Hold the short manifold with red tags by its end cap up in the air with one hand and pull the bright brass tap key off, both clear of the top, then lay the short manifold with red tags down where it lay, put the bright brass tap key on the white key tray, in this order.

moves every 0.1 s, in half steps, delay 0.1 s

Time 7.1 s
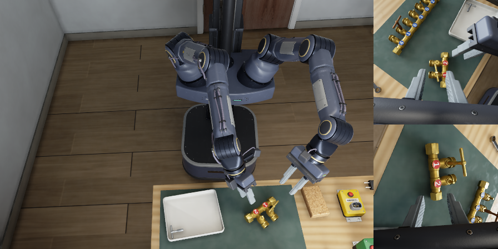C554 R541763359534586463548450428038e514693457 L566733355454582467448505585033e598681453

hold
R498498502
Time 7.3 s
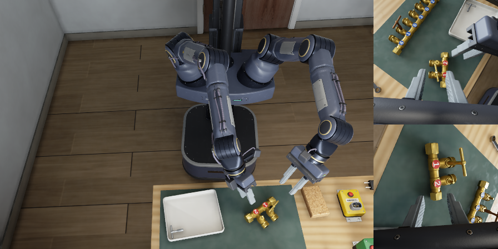C554 R541763358534587463548450428038e514693457 L566732355454582467448505585033e598681453

hold
hold
R498496504 L498496504
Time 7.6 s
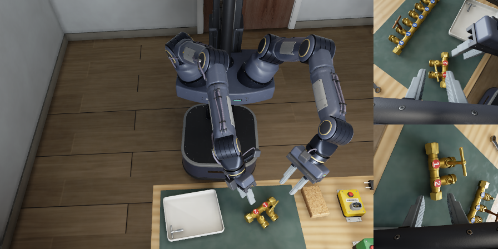C554 R541763358534587463548450428038e514693457 L566733355454582467448505585033e598681453

L496496506
R498496504
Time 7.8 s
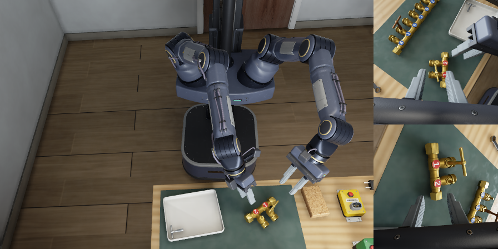C554 R541762359534587463548450428038e514693457 L566732355454582467448505585033e598681453

hold
hold
hold
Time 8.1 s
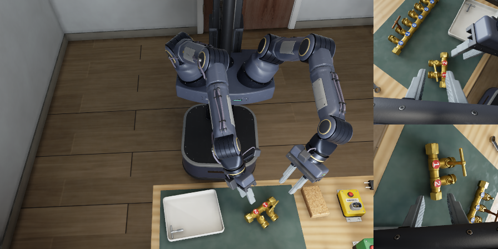C554 R541762359534587463548450428038e514693457 L566732355454582467448505585033e598681453

R498504498
R498512494
R499526486
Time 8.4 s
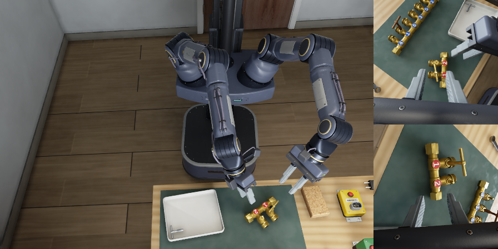C554 R541763358534587463548450428038e514693457 L566732355454582467448505585033e598681453

R502534478
R502544474500502500500
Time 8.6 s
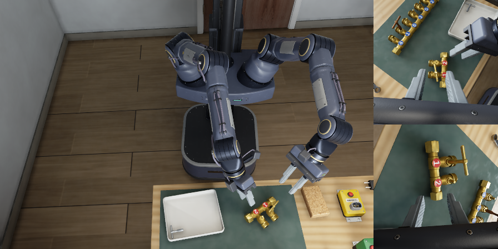C554 R541766356534587463549450428038e513698454 L566732355454582467448505585033e598681453

R502546474
R500546474
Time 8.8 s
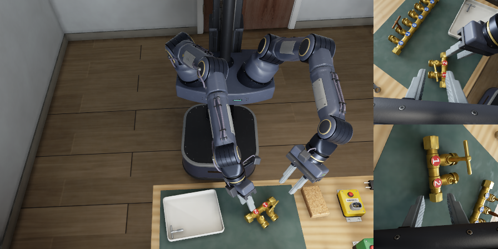C554 R541770354533587463548451428038e513701452 L566732355454582467448505585033e598681453

R500542476498500500462
R501530482
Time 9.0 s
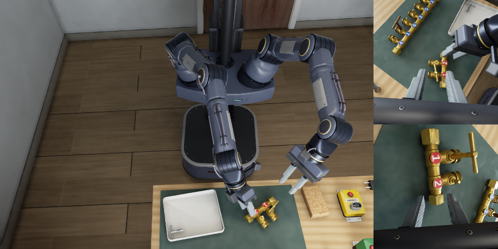C554 R541775351533587463548451427038e512707449 L566732355454582467448505585033e598681453

R501518488
hold
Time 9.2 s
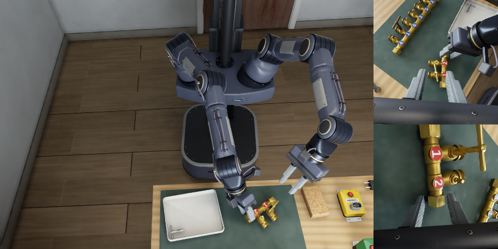C554 R541779349533587463548451428038e511712447 L566732355454582467448505585033e598681453

hold
hold
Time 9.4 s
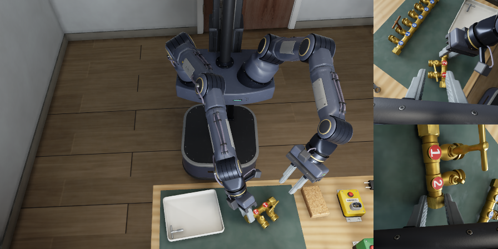C554 R542779348533587462548450428028e511714447 L566732355454582467448505585033e598681453

R498490502
R496480502500502498500
R498460504502506496500
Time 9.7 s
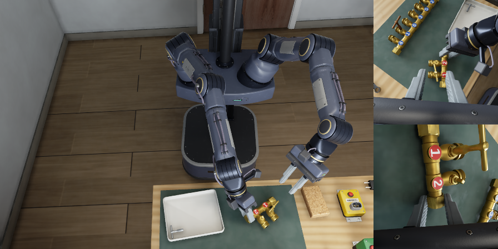C554 R542779348533587463548451428028e511714447 L566732355454582467448505585033e598681453

R499446508503508490500
R499440510505514484500
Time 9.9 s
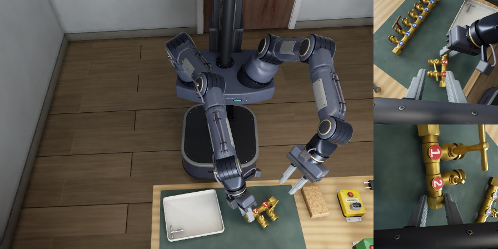C554 R541776348533587462547451427028e511712447 L566732355454582467448505585033e598681453

R495442512507520479500
R497444514506524477500
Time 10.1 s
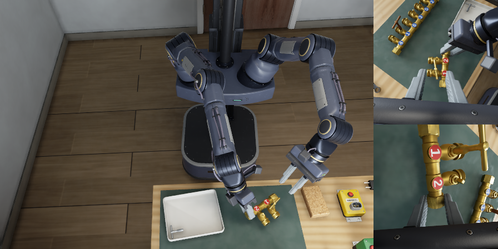C554 R541769349536585462538449423028e510706449 L566732355454582467448505585033e598681454

R497452512507522479500
R499464510505516484500
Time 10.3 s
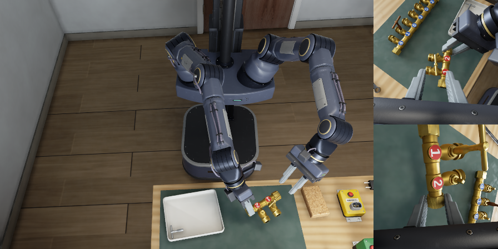C554 R541765350538584461530449419028e509703450 L566732355454582467448505585033e598681454

R499476508503510490500
R498486504
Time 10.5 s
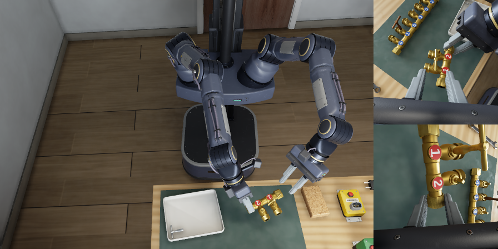C554 R541761350540582460522449417028e509700451 L566732355454582467448505585033e598681454

R498492502
R498496502500500498500
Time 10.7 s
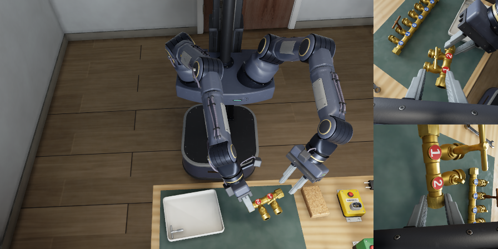C554 R541760351541582460520449416028e509699452 L566732355454582467448505585033e598681453

hold
hold
hold
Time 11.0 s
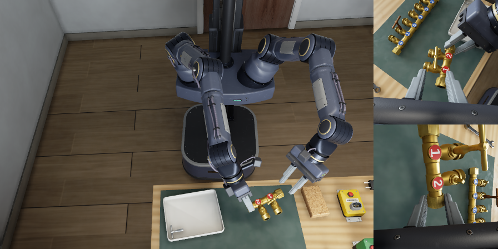C554 R541760351541582460519450416028e509699452 L566732355454582467448505585033e598681453

L494504498
L488510495
L477522488
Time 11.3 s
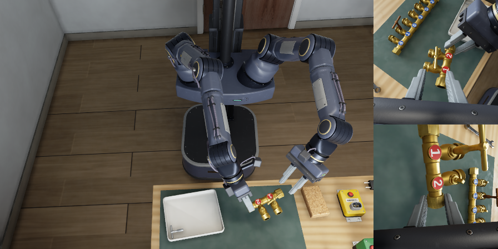C554 R541760351541582460519450416028e509699452 L566733355454582467448505585033e598681453

L469532482
L462536479
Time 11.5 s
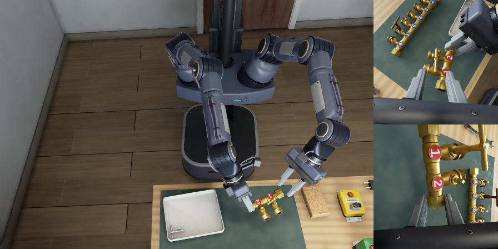C554 R541760351541582460519450416028e509699452 L564735353454582467448505585033e597682452

L464534479498500500467
L473526484
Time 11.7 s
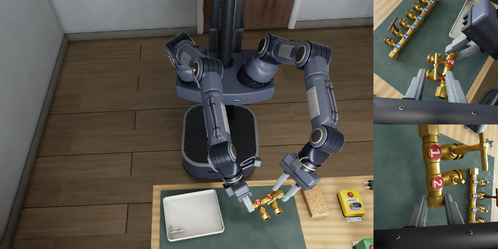C554 R541760351541582460519450416028e509699452 L560739351454582467448505585033e594686449

L483516491
L492506497
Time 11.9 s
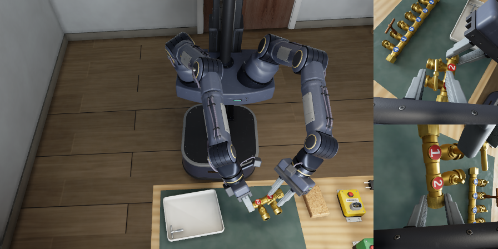C554 R541760351541582460519450416028e509699452 L557742349454582466448506585026e593688447

hold
hold
